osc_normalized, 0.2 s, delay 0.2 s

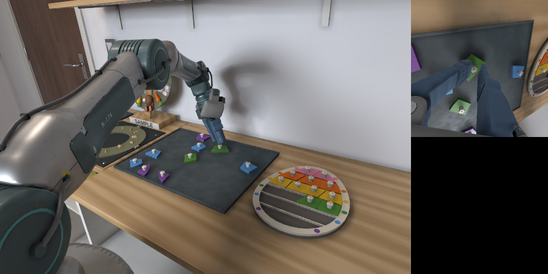R 467 583 48, 23 -29 -93, 22 -92 34, 17. Base. Camera 226 -283 496, 19 88 -43, 97 -24 -7

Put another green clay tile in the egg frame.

[0.003, -0.017, -0.066, -0.006, -0.011, 0.000, 0.63, 0.000, 0.000, 0.000]
